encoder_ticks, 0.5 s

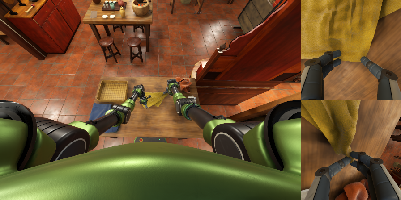R joints -4 29 34 -10 -74 -10, 631 -202 843, 47 4 -88, 82 34 46, 0, tips 0 -9 142, 12 6 145, -12 3 146. L joints -15 23 40 27 -92 40, 480 65 828, 2 1 -100, -86 -51 -2, 47, tips 0 33 145, 12 -31 146, -12 -31 146. Torso joints 830. Base. Head 0 66. Camera 95 -1 1813, 41 0 -91, 0 -100 0
2004,2376,2437,1929,1209,1936,0,0,-9,142,12,6,145,-12,3,146,1876,2311,2504,2350,999,2501,47,0,33,145,12,-31,146,-12,-31,146,830,0,0,2048,2048,2797

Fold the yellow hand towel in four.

2004,2377,2437,1929,1209,1936,0,0,19,125,12,-16,133,-12,-22,131,1877,2322,2473,2352,1014,2483,47,0,32,145,12,-31,146,-12,-31,146,830,0,0,2048,2049,2797
